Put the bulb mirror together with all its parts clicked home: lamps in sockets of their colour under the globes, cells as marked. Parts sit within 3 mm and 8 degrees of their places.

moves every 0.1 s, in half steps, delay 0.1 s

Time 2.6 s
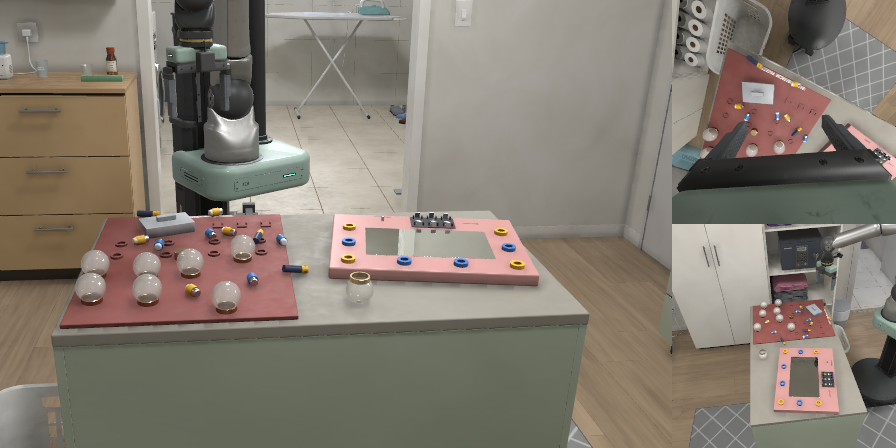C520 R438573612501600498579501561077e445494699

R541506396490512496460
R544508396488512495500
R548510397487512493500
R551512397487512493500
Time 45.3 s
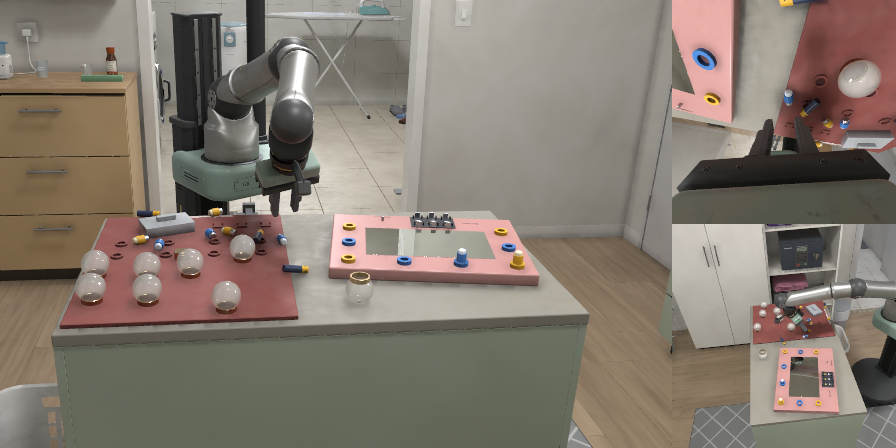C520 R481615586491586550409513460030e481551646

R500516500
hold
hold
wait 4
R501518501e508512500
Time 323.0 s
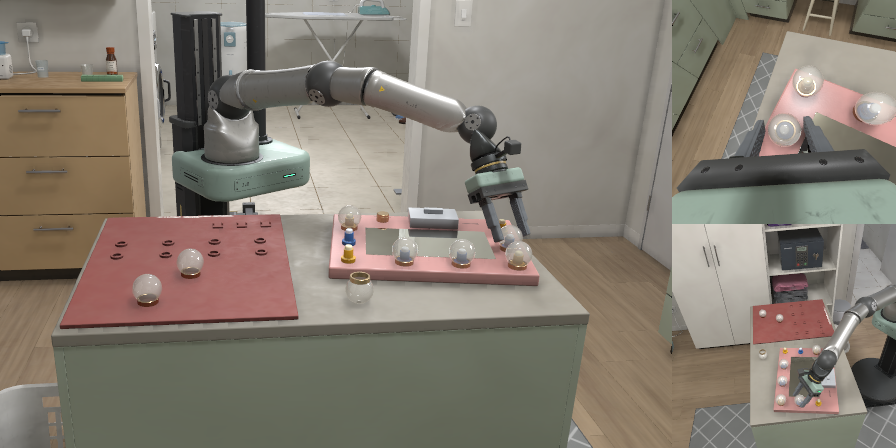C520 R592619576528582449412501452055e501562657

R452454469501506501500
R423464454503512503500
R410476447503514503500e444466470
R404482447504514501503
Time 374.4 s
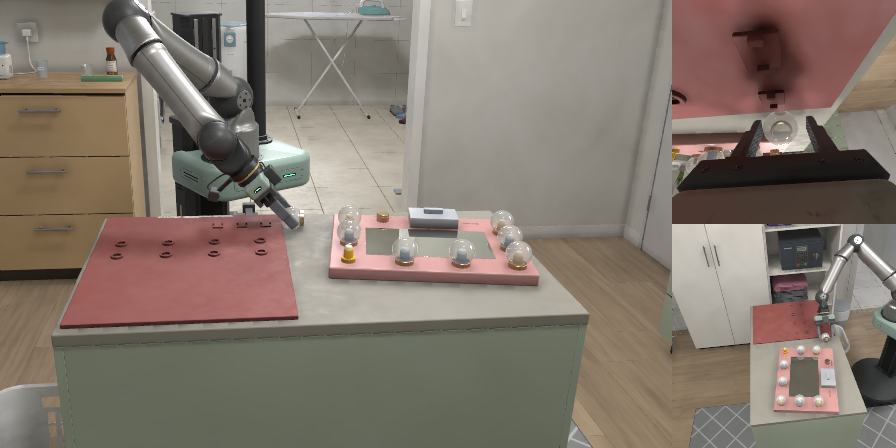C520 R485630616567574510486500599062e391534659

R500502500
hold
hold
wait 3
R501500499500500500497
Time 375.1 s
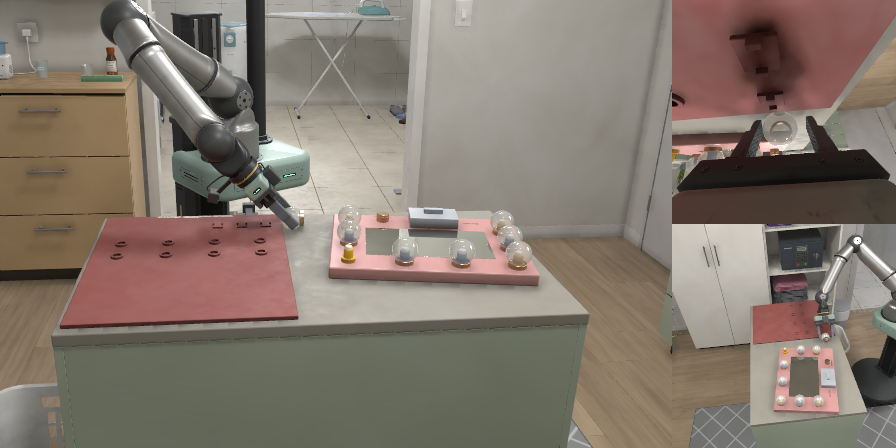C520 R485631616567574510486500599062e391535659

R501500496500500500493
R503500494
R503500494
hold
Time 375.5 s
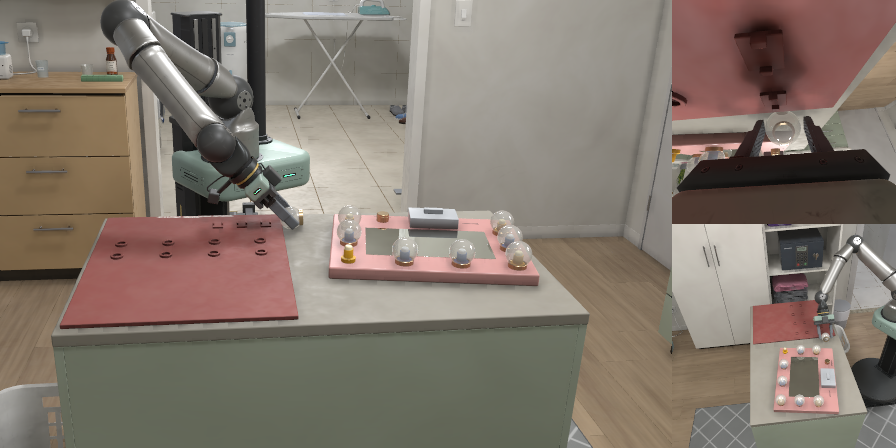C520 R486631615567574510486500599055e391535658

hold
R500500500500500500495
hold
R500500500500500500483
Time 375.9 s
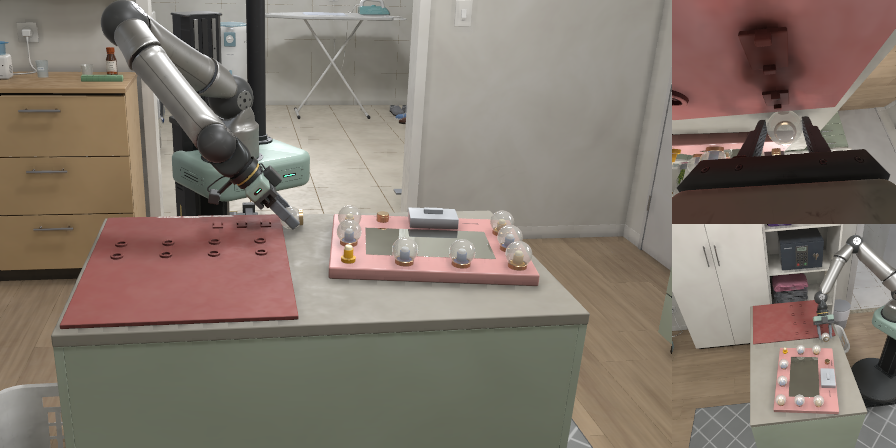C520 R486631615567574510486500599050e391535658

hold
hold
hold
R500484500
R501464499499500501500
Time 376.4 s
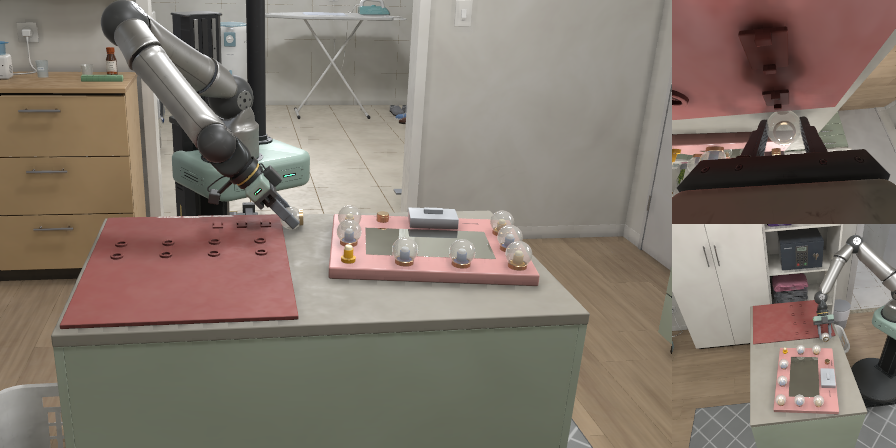C520 R486630615567573510486499599044e391534659

R500438492496496510500
R501422479497490521500
R503432459492484539500
R502452439487478553500
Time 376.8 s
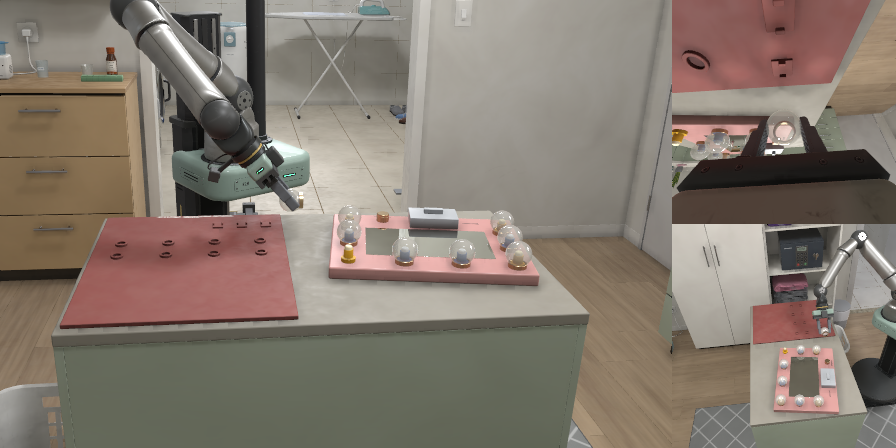C520 R486616612557581511481500598044e404521664

R504468425483476560500
R505478418479476562500
R511484415477476560500
R517490410474476561500
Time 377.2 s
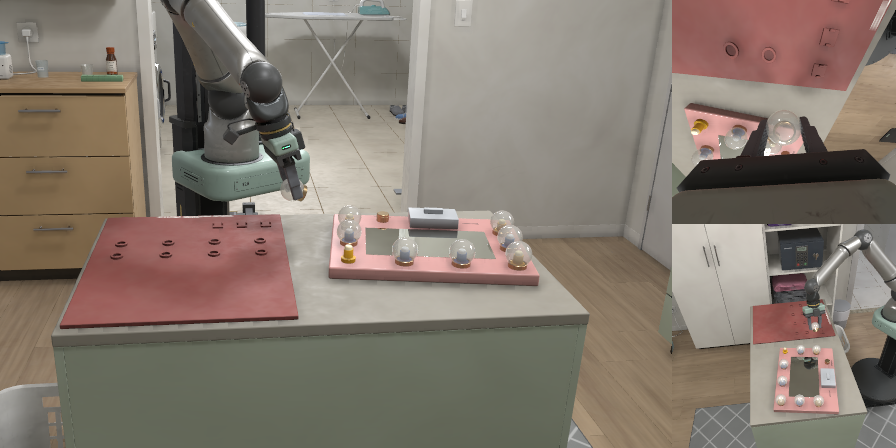C520 R487609595515599505462501593044e430518658

R527496405470474559500
R540500403467474557500
R553504407467476554500
R564508412465476552500
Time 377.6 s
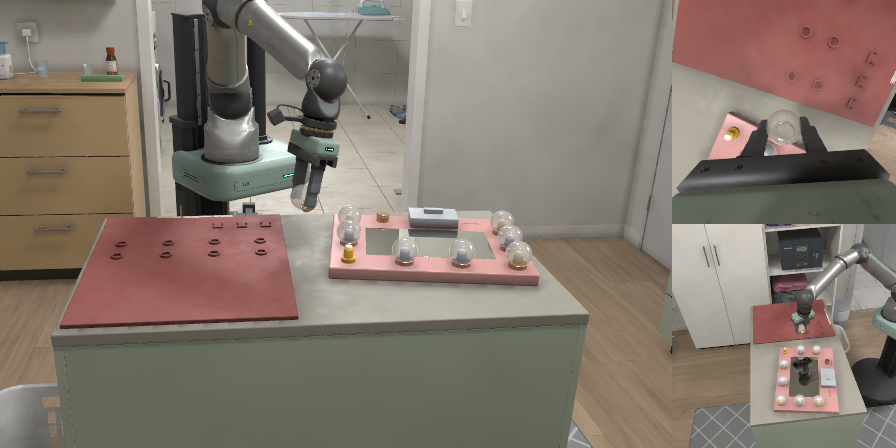C520 R494608575474595483445500584044e457528650

R568510426467478545500
R567514442470482538500
R553522460477486528500
R538528473485490519500e548554495
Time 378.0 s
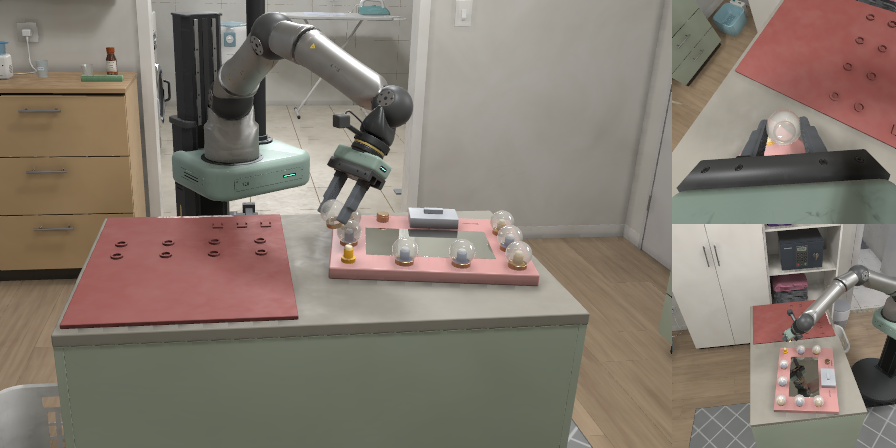C520 R508610560451576458434499575044e479544649

R518524487492494509500e522532493
R507522495e507514495
R500512500
hold
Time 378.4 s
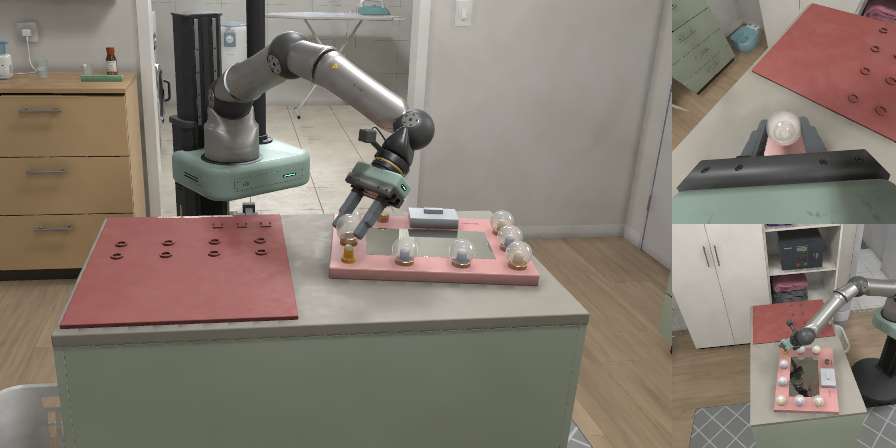C520 R512614558448571452432498573044e482548648

hold
hold
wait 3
R500512500
R500526500
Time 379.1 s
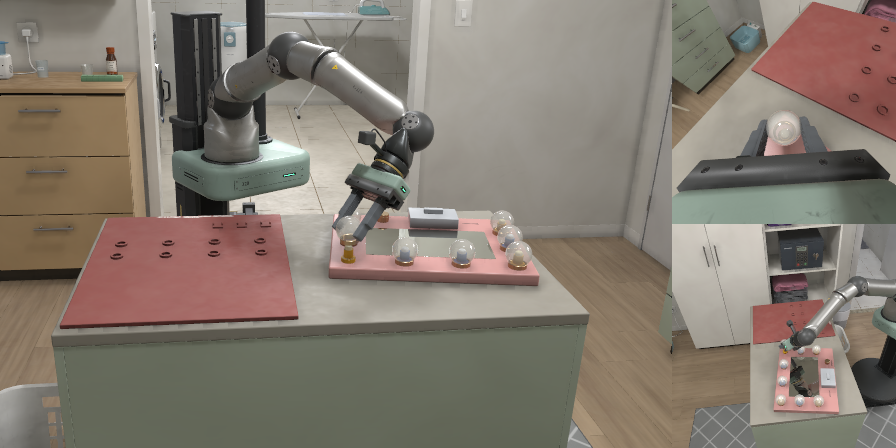C520 R512615558448571452432499573044e481549648

R501532499
R500530500
R500524500
R501516501
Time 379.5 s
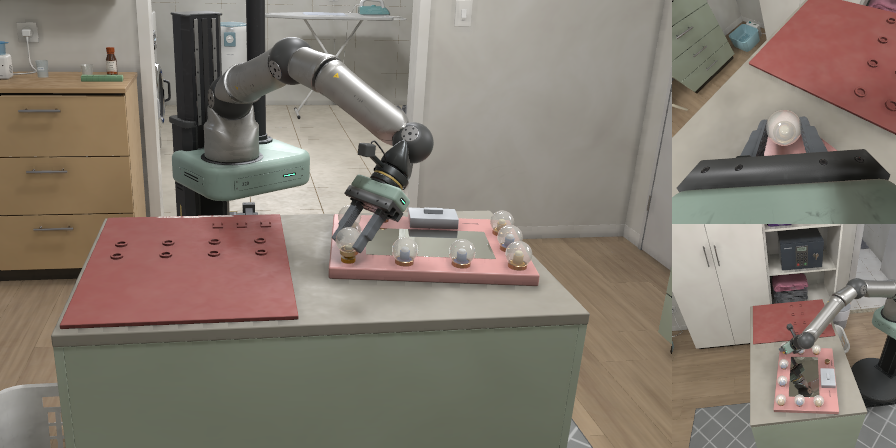C520 R512621557448571453432498573044e482552647

R501510501
hold
hold
hold
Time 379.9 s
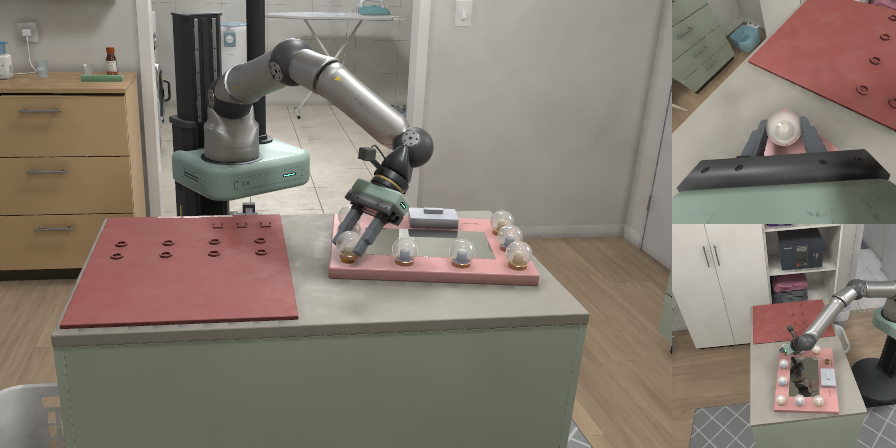C520 R512622558448570452432499573044e483552647

R500506497
R500504497
hold
R501502501
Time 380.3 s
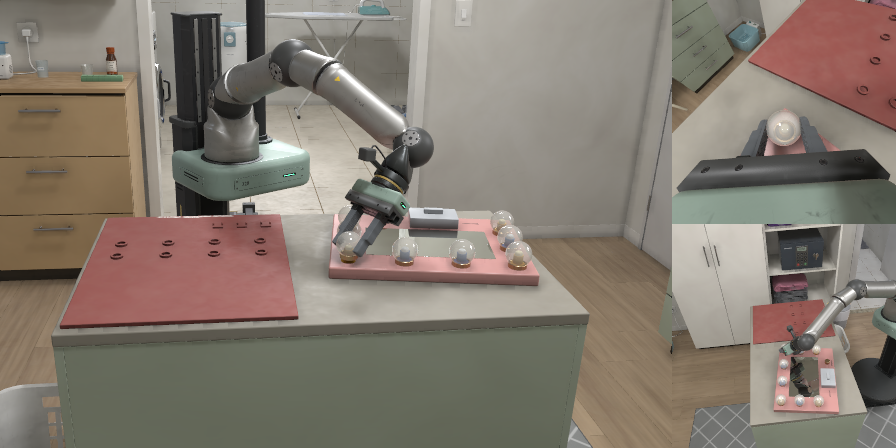C520 R512622557448571452432498573044e483552647

R500502503
R499502504
R496502502
R496500499
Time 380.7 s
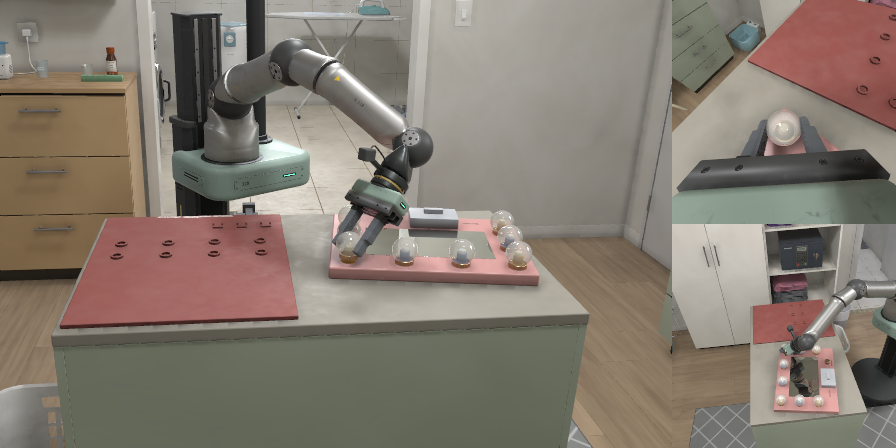C520 R512622558448571452431499573044e482551647

R498500496
R501500496
R501502499
R501504501
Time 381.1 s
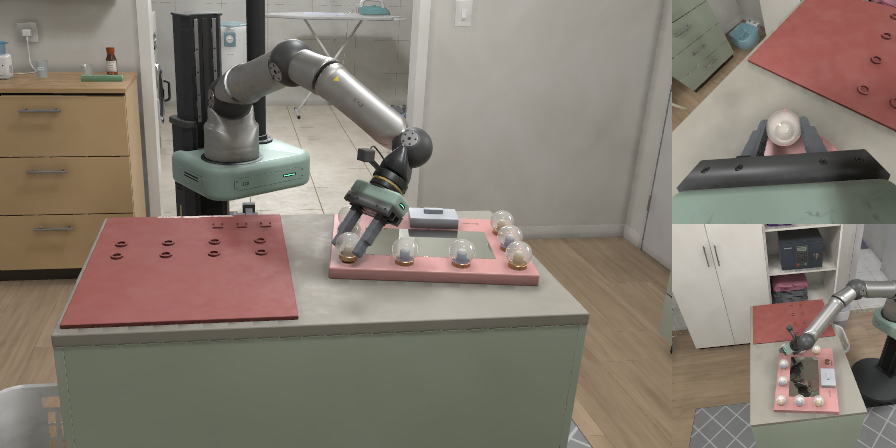C520 R512622557448571453432498573044e483552646

hold
hold
R499500501
hold
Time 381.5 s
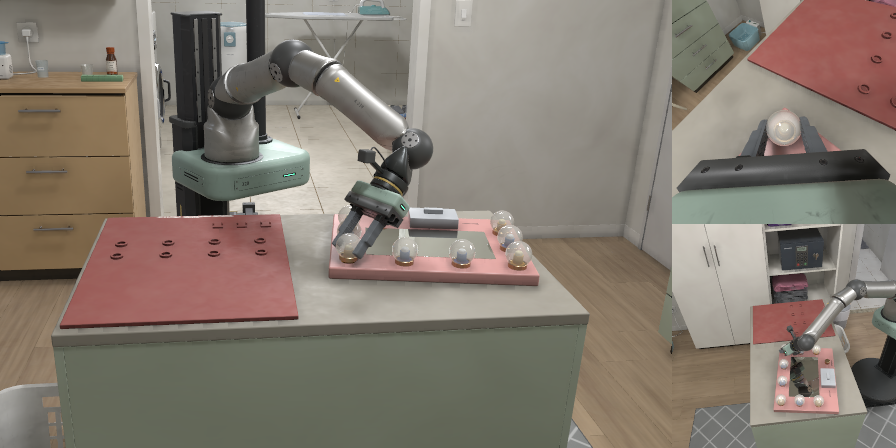C520 R512623558448571452432499573044e483552647

R500500500
R500502500
R500510500
R500516500
R500520500
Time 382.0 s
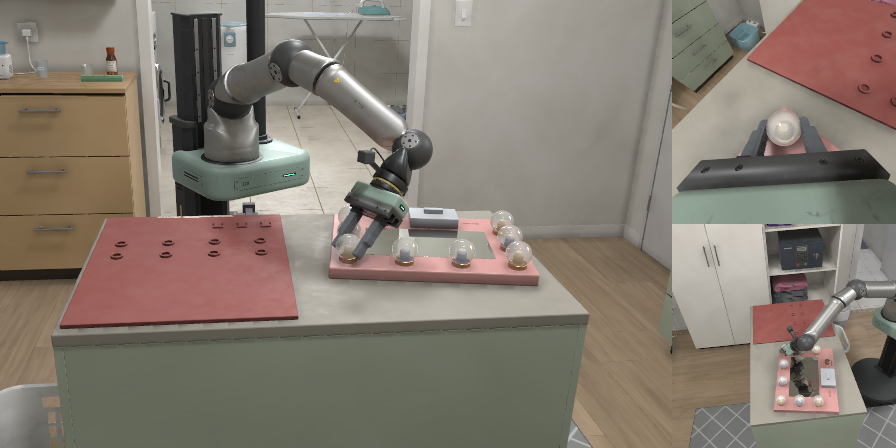C520 R512624557448571452432499573044e483552647

R501528501
hold
R500524500
R500512500
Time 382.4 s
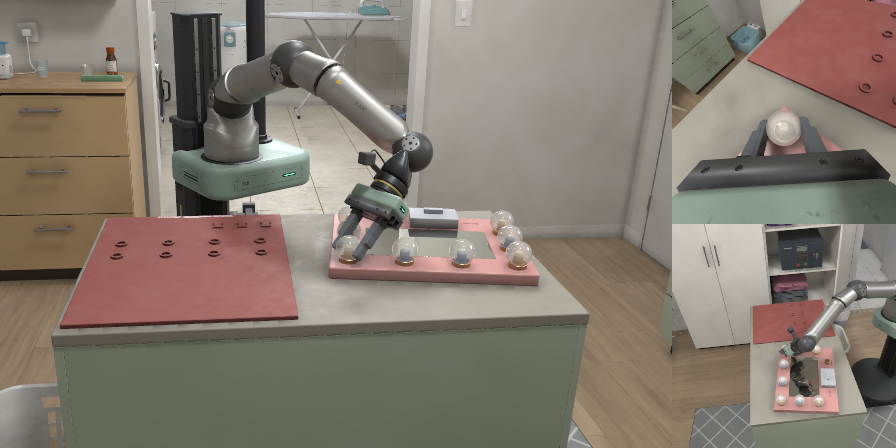C520 R512624558447570451432499573044e483553647

R500500500
R500496500
hold
hold
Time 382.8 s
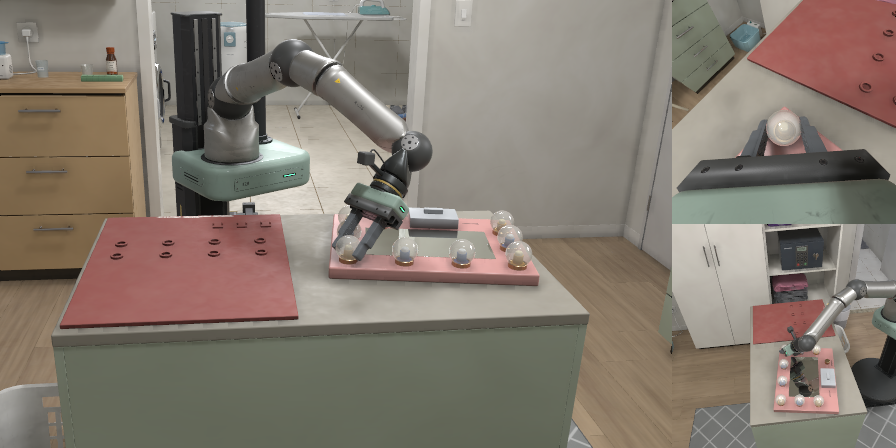C520 R512624558448571452431500573044e483552647

R500496500501500501511
R500498500
hold
R500498500
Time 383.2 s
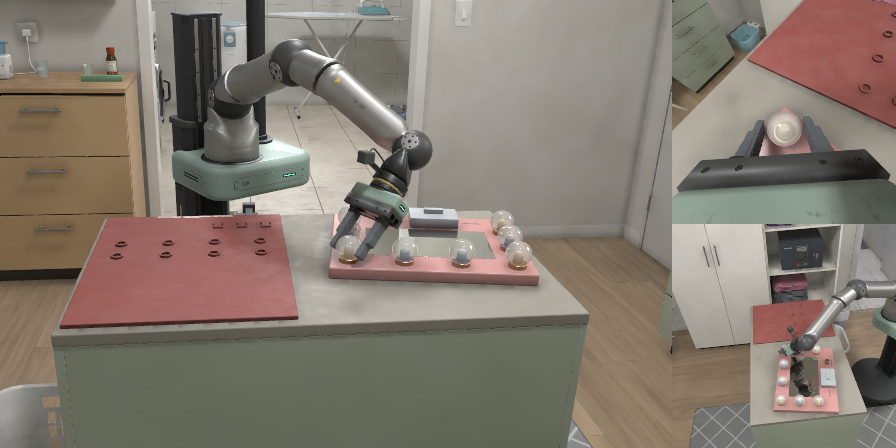C520 R512624557448571452432499573055e483552647

R500488500
R499476501
R500454503
R499430504501500499515
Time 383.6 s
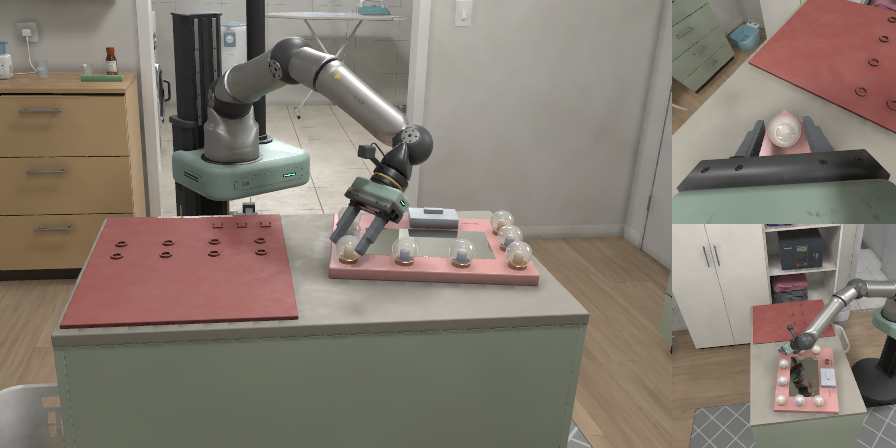C520 R512618558448571452432499573055e482549648

R494418519504500496500e474448514
R484416535505500494500e461430519
R477424552509500490500
R472440566512500487500
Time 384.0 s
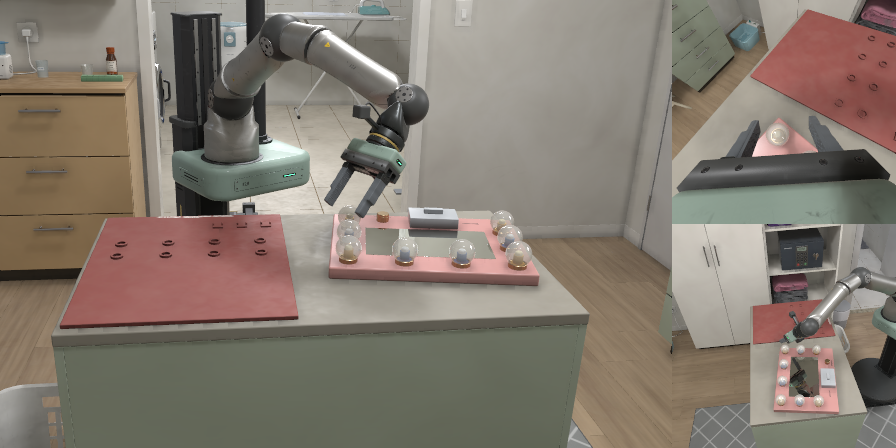C520 R509600565452575455431499573070e474534652

R470458568514500488500
R474472563514502488500
R478484553509502490500
R481490542508500491500
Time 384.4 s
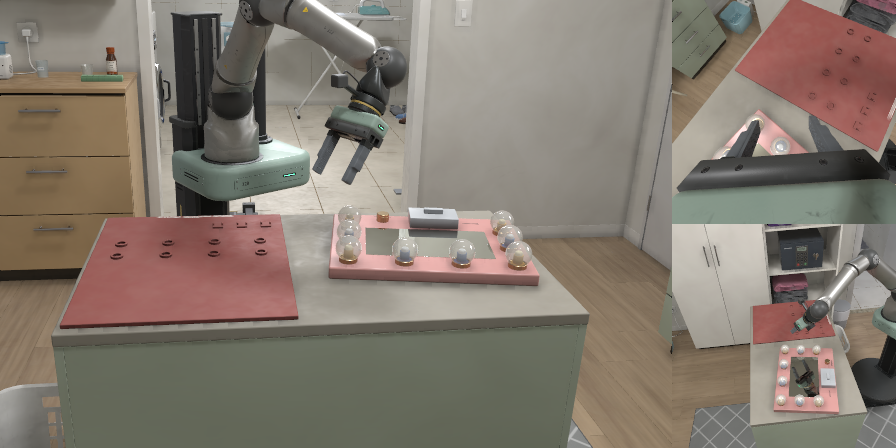C520 R503593579459583462431499573070e464519660

R490496529508500494500
R492498517
R496500510
R499500504501500499500
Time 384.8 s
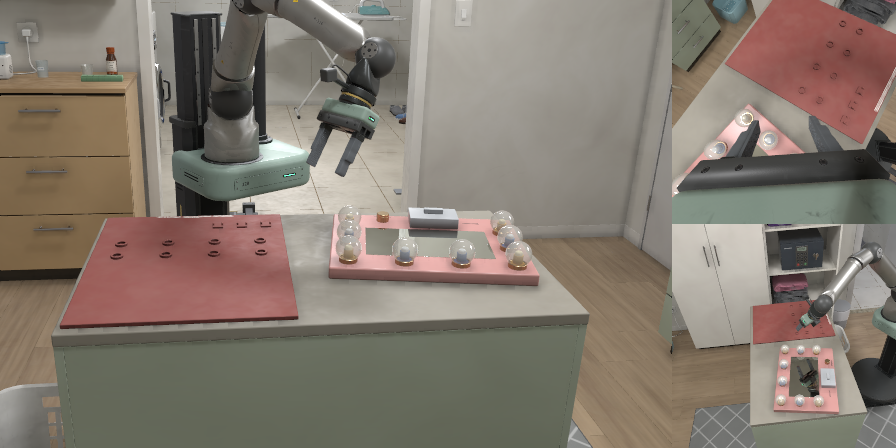C520 R501592583461585465431499573070e460516663

hold
hold
hold
hold
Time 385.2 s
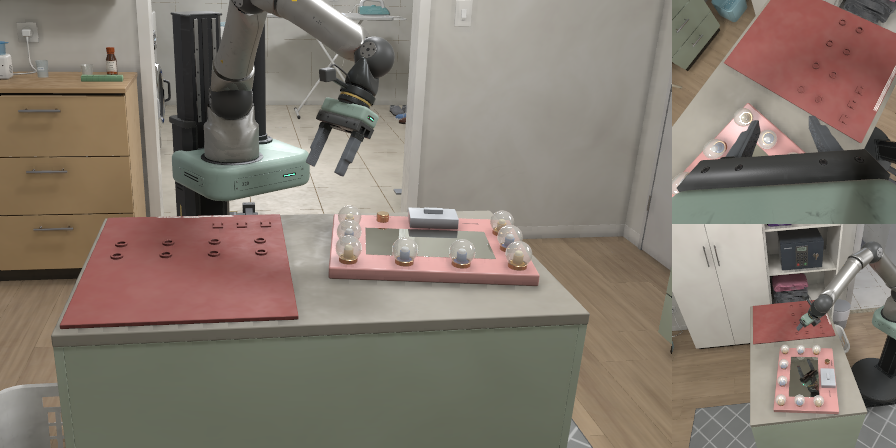C520 R501592583461585465431499572070e460516663

hold
hold
hold
hold
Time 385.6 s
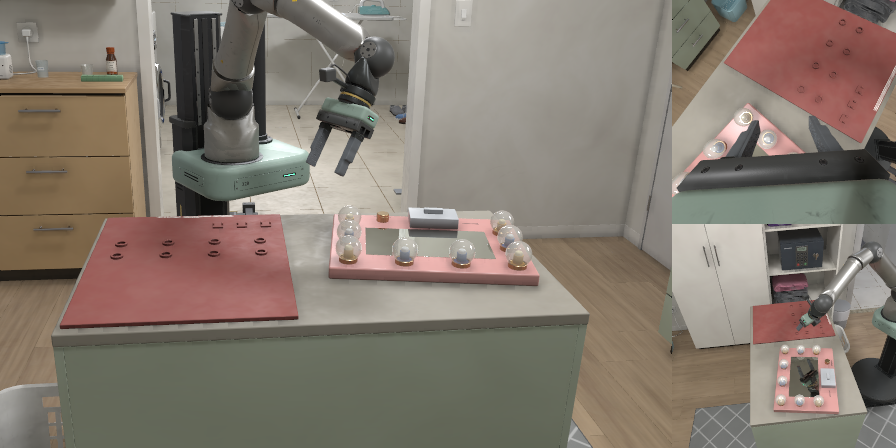C520 R501592583461585465431499572070e460516663

hold
hold
hold
hold
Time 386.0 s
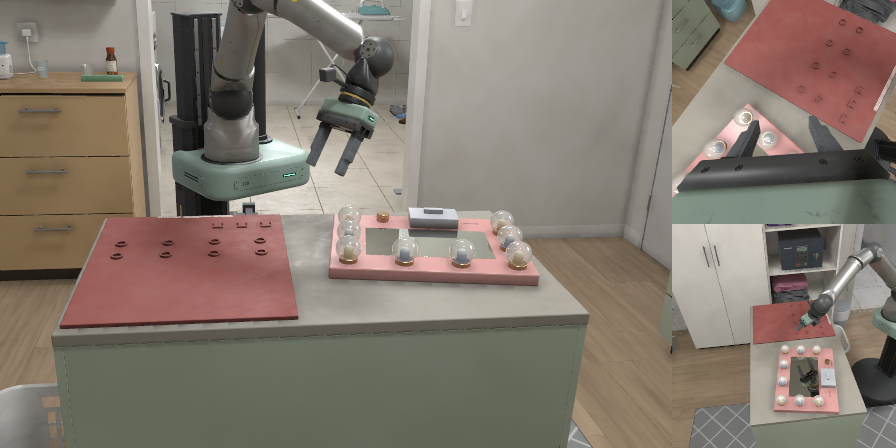C520 R501592583461585465431499572070e460516663

done
